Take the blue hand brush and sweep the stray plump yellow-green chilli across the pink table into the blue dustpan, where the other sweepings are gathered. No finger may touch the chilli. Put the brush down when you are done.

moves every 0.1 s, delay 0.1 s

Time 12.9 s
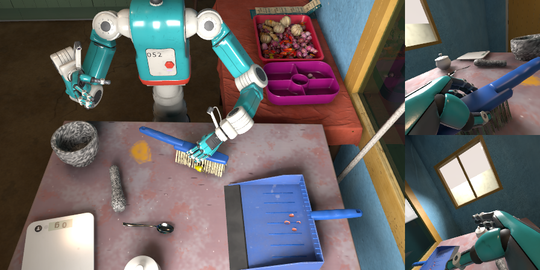C549 R439644406594511468470488405063t510492581i514569582m503570583r492570580l481569568e408691457 L492702405434573518542516589031t510493582i514452583m503452583r492456580l482443572e539687466

L492498483498487500500
L494498485499488500500
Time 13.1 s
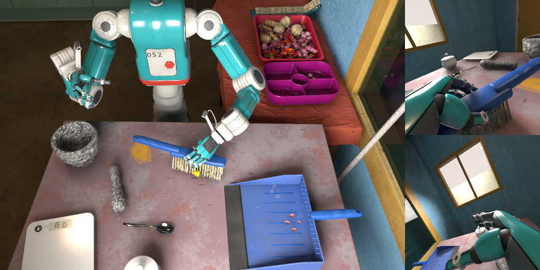C549 R439644406594511468470488405063t510492581i514569582m503570583r492570580l481569568e408691457 L490702401432573510533518593031t510493582i514452583m503452583r492456580l482443572e537687464

L495499485499488500500
L495499485499486500500
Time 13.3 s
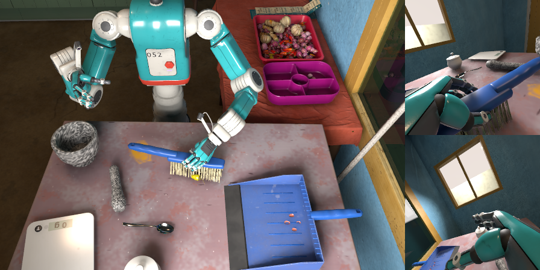C549 R439644406594511468470488405063t510492581i514569582m503570583r492570580l481569568e408691457 L489702397432573504525518595031t510493582i514452583m503452583r492456580l482443572e536688463

L496499486500486500500
L497499489500489501500
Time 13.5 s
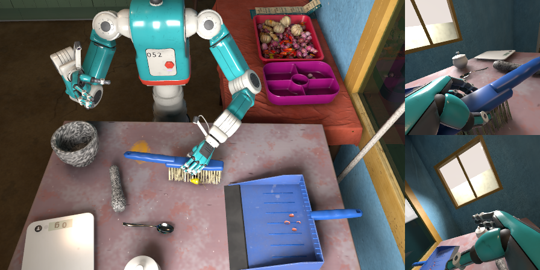C549 R439644406594511468470488405063t510492581i514569582m503570583r492570580l481569568e408691457 L488702393431573497515519597031t510493582i514452583m503452583r492456580l482443572e534689462

L498499492499492501500
L499498497500495500500
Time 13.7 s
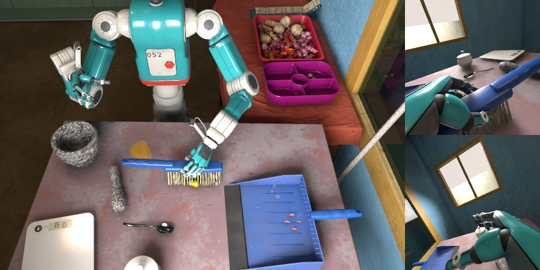C549 R439644406594511468470488405063t510492581i514569582m503570583r492570580l481569568e408691457 L487702391431572492508519598031t510493582i514452583m503452583r492456580l482443572e532689461

hold
hold
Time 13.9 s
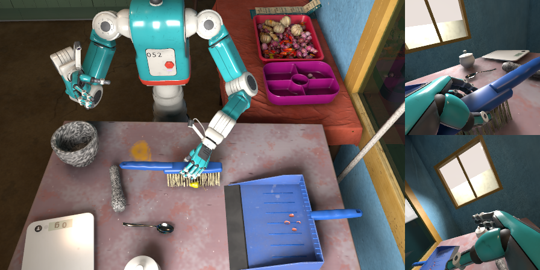C549 R439644406594511468470488405063t510492581i514569582m503570583r492570580l481569568e408691457 L487702390432572490505519598031t510493582i514452583m503452583r492456580l482443572e531690461

L500499501
hold
hold
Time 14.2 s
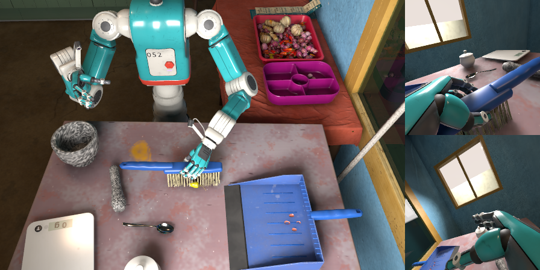C549 R439644406594511468470488405063t510492581i514569582m503570583r492570580l481569568e408691457 L487702390432572490505519598031t510493582i514452583m503452583r492456580l482443572e531690461

L500499500500497500500
L499500498500492500500
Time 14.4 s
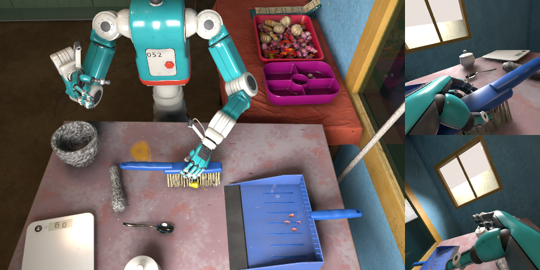C549 R439644406594511468470488405063t510492581i514569582m503570583r492570580l481569568e408691457 L487702390432572489503519598031t510493582i514452583m503452583r492456580l482443572e531690461

L498500496501487501500
L497499494501484501500
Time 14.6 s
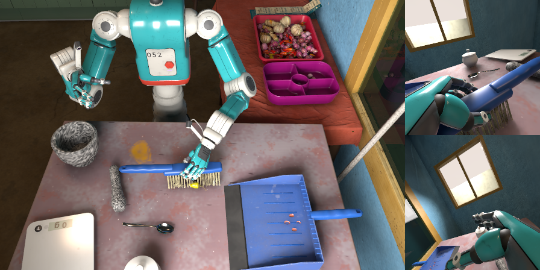C549 R439644406594511468470488405063t510492581i514569582m503570583r492570580l481569568e408691457 L487702389433572485497518598031t510493582i514452583m503452583r492456580l482443572e530690461

L497499493501482501500
L498499492500482501500
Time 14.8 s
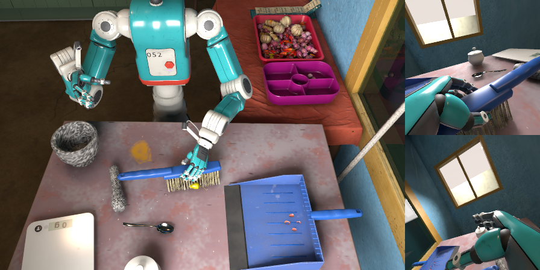C549 R439644406594511468470488405063t510492581i514569582m503570583r492570580l481569568e408691457 L486702386435572475481517597031t510493582i514452583m503452583r492456580l482443572e526693461

L500499492500481501500
L501498492500481501500
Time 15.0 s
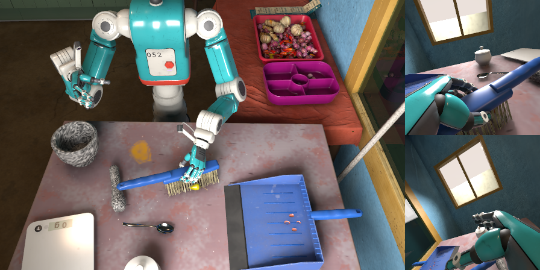C549 R439644406594511468470488405063t510492581i514569582m503570583r492570580l481569568e408691457 L486702385437571468472517594031t510493582i514452583m503452583r492456580l482443572e523694461

L501498491500481501500e479504495
L502499490500481500500e482501492
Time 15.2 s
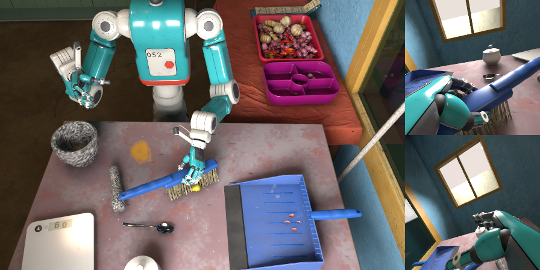C549 R439644406594511468470488405063t510492581i514569582m503570583r492570580l481569568e408691457 L486702382442571460458516589031t510493582i514452583m503452583r492456580l482443572e518696461

L504498489500481500500e485498491
L505498489500481501500e487495489
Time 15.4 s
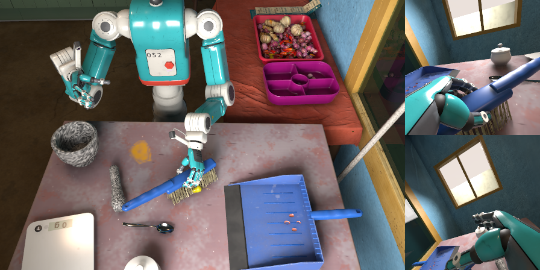C549 R439644406594511468470488405063t510492581i514569582m503570583r492570580l481569568e408691457 L487702380448571452446516583031t510493582i514452583m503452583r492456580l482443572e515697460

L507498489500481501500e489494488
L508498489499482500500e490492487
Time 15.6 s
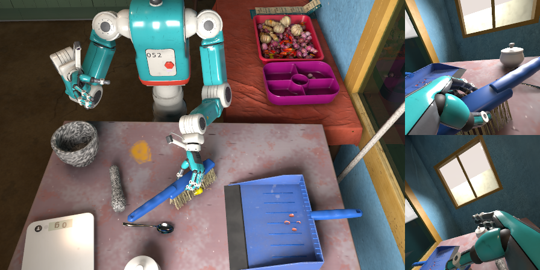C549 R439644406594511468470488405063t510492581i514569582m503570583r492570580l481569568e408691457 L488702377454570446435515574031t510493582i514452583m503452583r492456580l482443572e512696458

L510498488499482500500e491490486
L512498488500481501500e492487484
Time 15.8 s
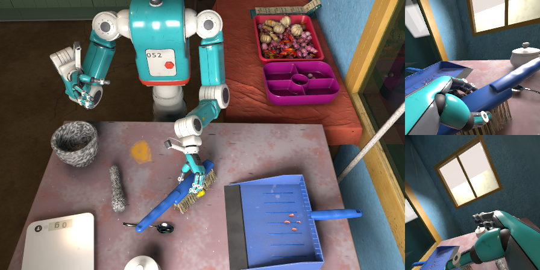C549 R439644406594511468470488405063t510492581i514569582m503570583r492570580l481569568e408691457 L490702374462570440426516565031t510493582i514452583m503452583r492456580l482443572e510695456

L514498486500481501500e492485481
L515498483500482500500t503474493i499514496m500507498r501501500e489482480
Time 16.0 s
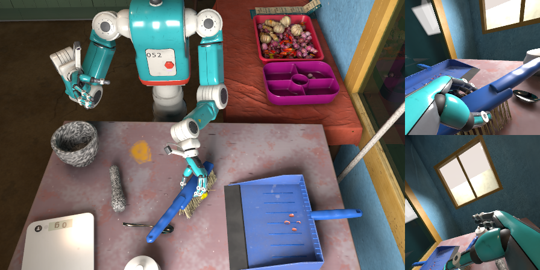C549 R439644406594511468470488405063t510492581i514569582m503570583r492570580l481569568e408691457 L493702370471570435417515554031t510493582i514452583m503452583r492456580l482443572e508692453

L516499482500484500500e488479479
L516498483500488501500
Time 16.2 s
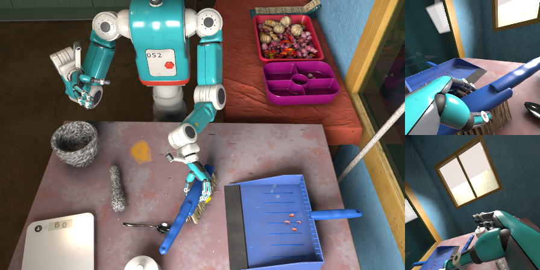C549 R439644406594511468470488405063t510492581i514569582m503570583r492570580l481569568e408691457 L496702366479570432411515543031t510493582i513452583m503452583r492456580l482443572e506689449

L518498485500493500500
L519498486
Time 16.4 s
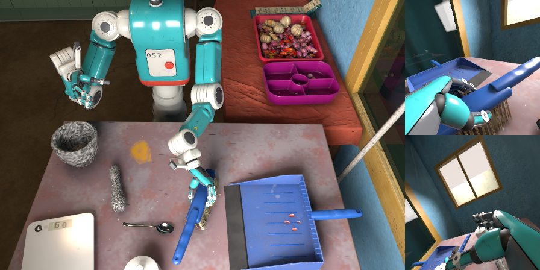C549 R439644406594511468470488405063t510492581i514569582m503570583r492570580l481569568e408691457 L500702362484570430408514536031t511492582i513451583m502452583r492456580l482443572e504685445

L521497489499500499500
L522496492499503499500
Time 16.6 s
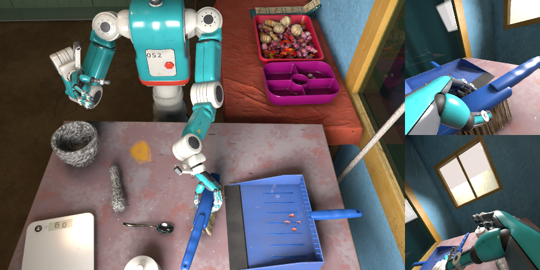C549 R439644406594511468470488405063t510492581i514569582m503570583r492570580l481569568e408691457 L505702358485570430407515535031t511492582i513451583m502452583r492456580l482443572e505679442

L524495496499504498500t501475494r500503499
L524495498499504497500
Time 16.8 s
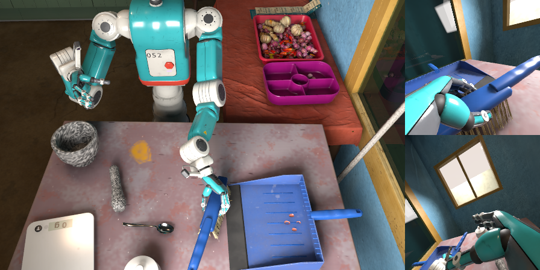C549 R439644406594511468470488405063t510492581i514569582m503570583r492570580l481569568e408691457 L508701356484570430408516537031t511492582i513451583m502452583r492456580l482443572e506678441

L524496500499504496500
L524497502499504496500
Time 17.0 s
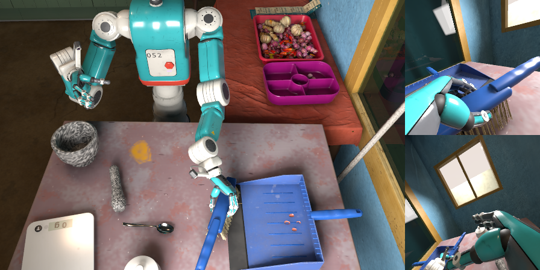C549 R439644406594511468470488405063t510492581i514569582m503570583r492570580l481569568e408691457 L513701355484570430410519539031t511492582i513451583m502452583r492456580l482443572e509678441

L524498503499503495500
L523498504499503495500
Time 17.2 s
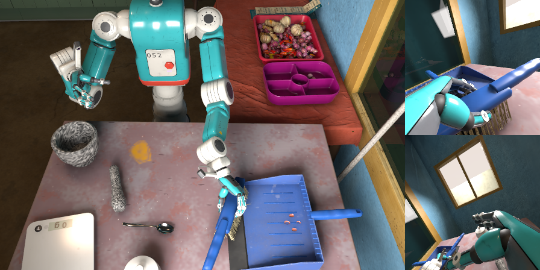C549 R439644406594511468470488405063t510492581i514569582m503570583r492570580l481569568e408691457 L520701355485570430412523542031t511493582i513451583m502452583r492457580l482443572e513678441

L522498505499503494500
L521499505498503494500t500475494r500501500
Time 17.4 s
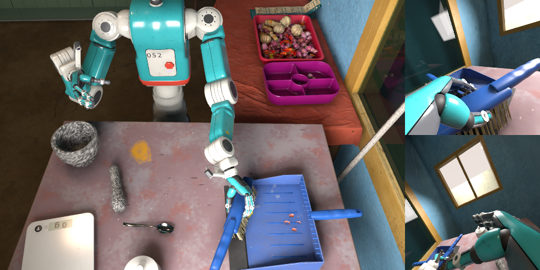C549 R439644406594511468470488405063t510492581i514569582m503570583r492570580l481569568e408691457 L523700355486570430414526543031t511493582i513451583m502452583r492457580l482443572e514678442

L519499505497504493500
L518500505497505493500
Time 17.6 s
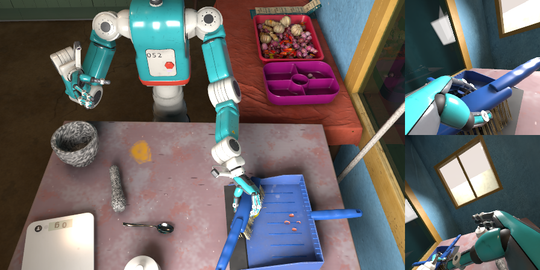C549 R439644406594511468470488405063t510492581i514569582m503570583r492570580l481569568e408691457 L529700356488569429417532545031t511492582i513451583m502452583r492456580l482443572e518679443

L516500504497506492500
L513499504497506493500
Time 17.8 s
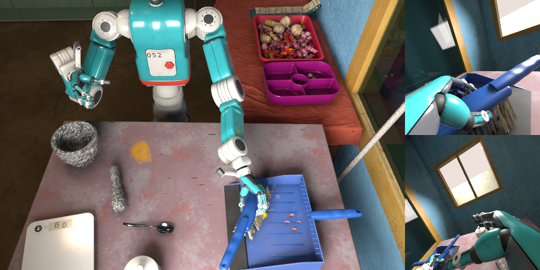C549 R439644406594511468470488405063t510492581i514569582m503570583r492570580l481569568e408691457 L532701356488568428421538548031t511492582i513451583m502452583r492456580l482443572e520679444

L505495504498505496500
L497490503499503500500
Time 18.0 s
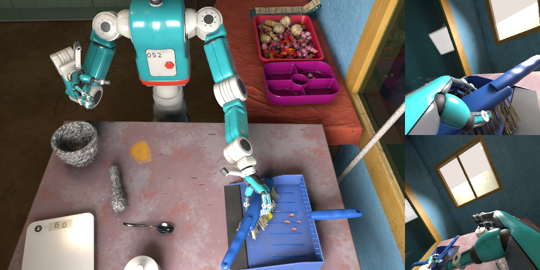C549 R439644406594511468470488405063t510492581i514569582m503570583r492570580l481569568e408691457 L534701356488567427424541550031t511493582i513451583m502452583r492456581l482443572e521679444

L489483503501503503500t500475493i501514496r501503499
L485478504503503504500
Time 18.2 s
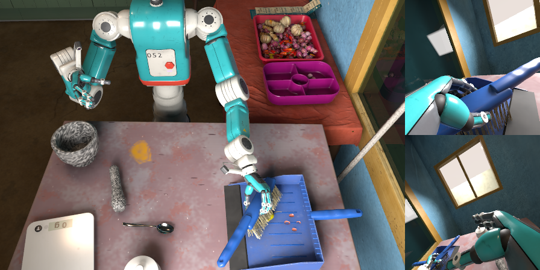C549 R439644406594511468470488405063t510492581i514569582m503570583r492570580l481569568e408691457 L533699356486567427424540552031t509493582i513452583m502452583r492456581l482443572e523679445

L485478504503504505500
L487481503503503504500
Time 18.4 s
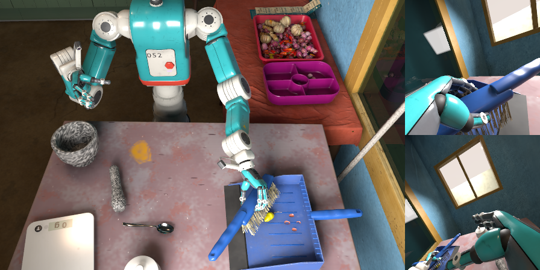C549 R439644406594511468470488405063t510492581i514569582m503570583r492570580l481569568e408691457 L529694357482568429425536555031t508493582i514452583m502452583r492456580l482443572e524679446

L493488502502502502500t503474494i499512497
L497495502500501501500
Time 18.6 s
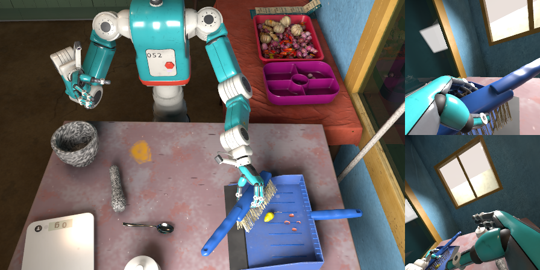C549 R439644406594511468470488405063t510492581i514569582m503570583r492570580l481569568e408691457 L527691357479569431425533557031t508493582i514452583m502452583r492456580l482443572e525679446

Lt504474494
hold
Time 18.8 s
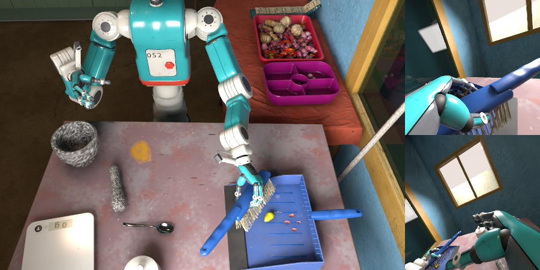C549 R439644406594511468470488405063t510492581i514569582m503570583r492570580l481569568e408691457 L527690357478569431425533557031t508493582i513452583m502452583r492456580l482443572e525678445

hold
hold
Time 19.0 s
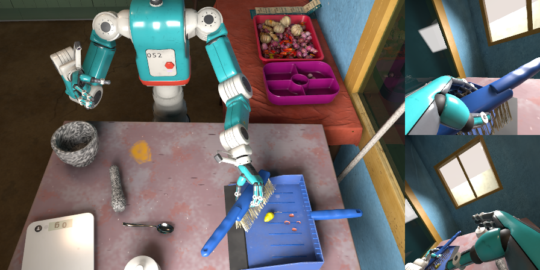C549 R439644406594511468470488405063t510492581i514569582m503570583r492570580l481569568e408691457 L527690357478569431425533557031t509493582i513452583m502452583r492456580l482443572e525678445

hold
L501498503t504474494r500502499
hold
L500498502
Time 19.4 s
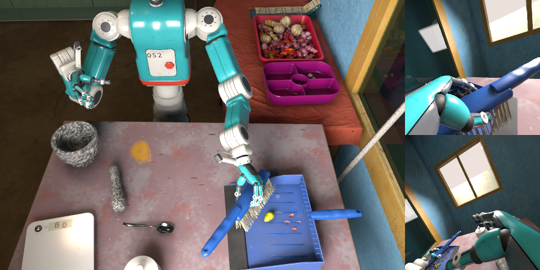C549 R439644406594511468470488405063t510492581i514569582m503570583r492570580l481569568e408691457 L527690357478569431425533557031t509493582i513452583m502452583r492456580l482443572e525678446

hold
Li500514496r500501500
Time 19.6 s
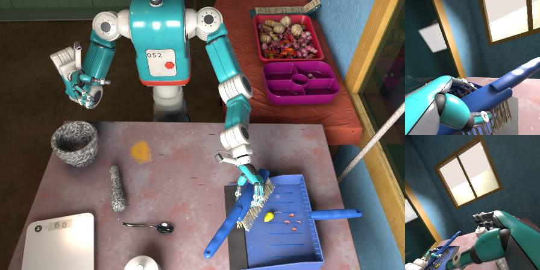C549 R439644406594511468470488405063t510492581i514569582m503570583r492570580l481569568e408691457 L527690357478569431425533557031t511493582i513452583m502452583r492456580l482443572e525678445

L497498506500502500500
L491498513501505501500
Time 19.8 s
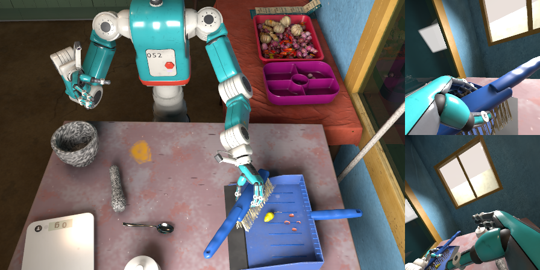C549 R439644406594511468470488405063t510492581i514569582m503570583r492570580l481569568e408691457 L527690357478569431425533557031t511493582i513452583m502452583r492456580l482443572e525679446

L484498522501509502500
L477498530502514503500
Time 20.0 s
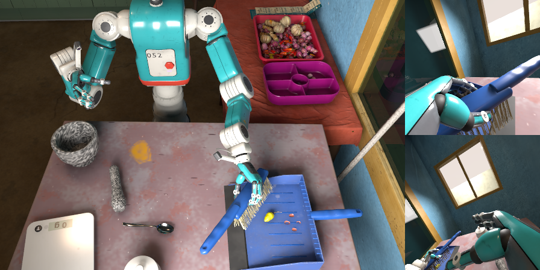C549 R439644406594511468470488405063t510492581i514569582m503570583r492570580l481569568e408691457 L525690359475569432427532560031t511493582i513452583m502452583r492456580l482443572e527680447

L472497535503517503500
L469497537503518503500
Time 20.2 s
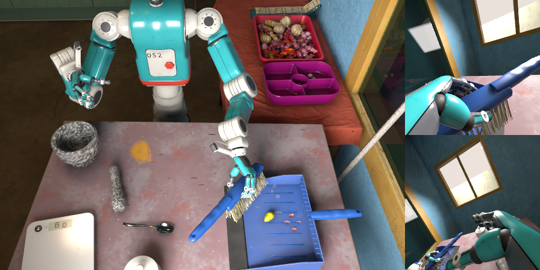C549 R439644406594511468470488405063t510492581i514569582m503570583r492570580l481569568e408691457 L520690365468570436432530567031t511493582i513452583m502452583r492456580l482443572e530683452

L468498537503518503500
L467498536504519503500e515499515
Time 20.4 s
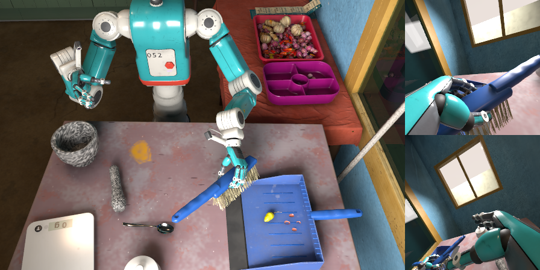C549 R439644406594511468470488405063t510492581i514569582m503570583r492570580l481569568e408691457 L512690375456570444443527578031t511493582i513452583m502452583r492456580l482443572e536685459

L467499536504519503500e513497512
L466500535504518502500t501475493r500503499e510498510
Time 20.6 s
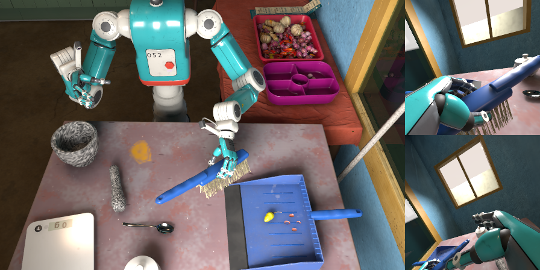C549 R439644406594511468470488405063t510492581i514569582m503570583r492570580l481569568e408691457 L505689382448571452454523586031t511493582i513452583m502452583r492456580l482443572e539685462

L466501535504518502500
L465502535504519502500
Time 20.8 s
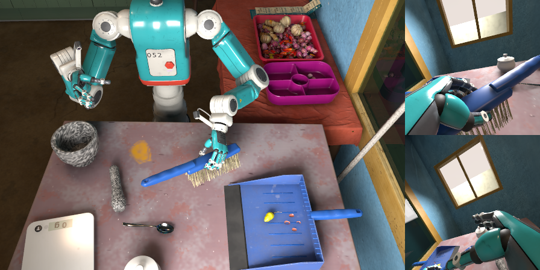C549 R439644406594511468470488405063t510492581i514569582m503570583r492570580l481569568e408691457 L499690388443571459462521590031t511493582i513452583m502452583r492456580l482443572e540685463

L465503534505519502500
L465503533504518501500
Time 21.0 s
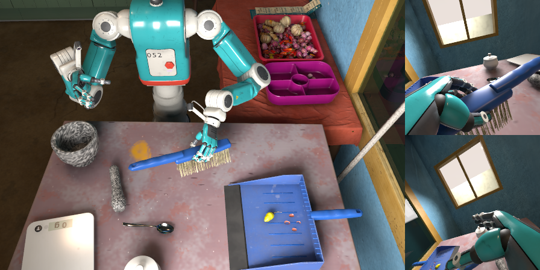C549 R439644406594511468470488405063t510492581i514569582m503570583r492570580l481569568e408691457 L490691397436571472477517596031t510493582i513452583m502452583r491457580l482443572e541685465

L467506530504517501500
L470511527504515501500
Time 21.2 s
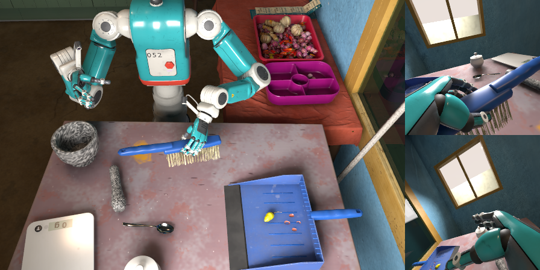C549 R439644406594511468470488405063t510492581i514569582m503570583r492570580l481569568e408691457 L485691403433572480487515598031t510493582i513452583m502452583r491457580l482443572e541685465

L477516521503511501500
L486519513502507500500
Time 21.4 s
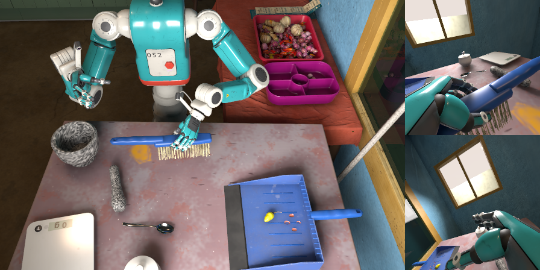C549 R439644406594511468470488405063t510492581i514569582m503570583r492570580l481569568e408691457 L478694409431572490498512599031t510493582i513452583m502452583r491456580l482443572e540686466

L494518507
L498514503500501500500
